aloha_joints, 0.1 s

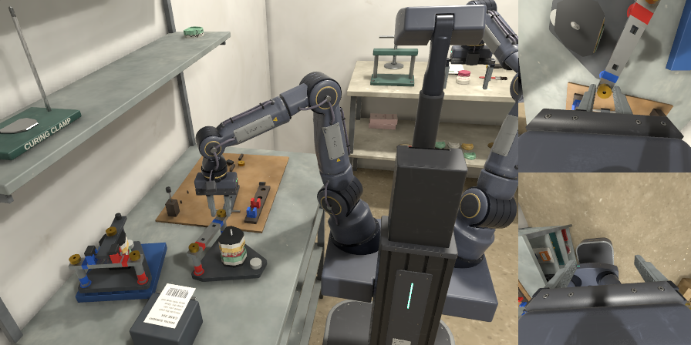R joints -24 19 7 55 -21 115 24, 418 -153 311, 0 0 -100, 0 -100 0, 110. L joints 68 -10 -53 94 2 75 69, -122 520 113, 0 0 -100, -18 98 0, 32. Torso joints 354. Base. Camera -953 124 799, 81 26 -53, 27 -96 -7
[1.182, -0.179, -0.929, 1.639, 0.040, 1.309, 1.198, 0.29, -0.427, 0.331, 0.130, 0.963, -0.375, 2.014, 0.420, 1.00, 0.354, 0.000, 0.000, 0.000]

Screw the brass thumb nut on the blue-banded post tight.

[1.182, -0.179, -0.930, 1.637, 0.040, 1.311, 1.197, 0.17, -0.427, 0.331, 0.130, 0.963, -0.375, 2.014, 0.420, 1.00, 0.354, 0.000, 0.000, 0.000]
